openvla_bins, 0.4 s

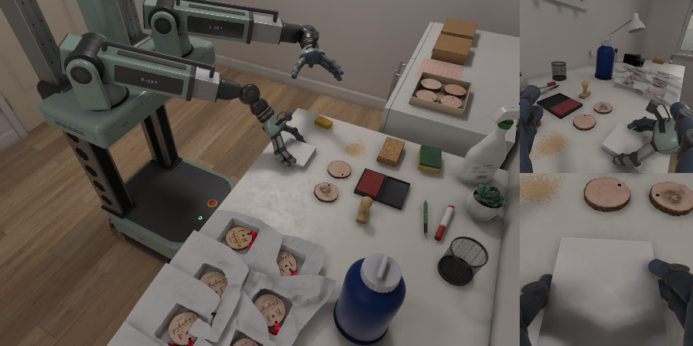R 122 -73 1203, 64 73 24, -44 60 -67, 97, tips 0 -61 146, 12 50 147, -12 57 147. L 187 -321 1164, 5 77 -64, -100 2 -5, 126, tips 0 75 145, 12 -74 147, -12 -74 147. Camera 846, -3 -69 -73

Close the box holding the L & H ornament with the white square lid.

127 115 114 128 128 128 166 128 128 128 128 128 128 128 128 128 128 128 128 128 128 128 255 128 128 128 128 128 128 128 128 128
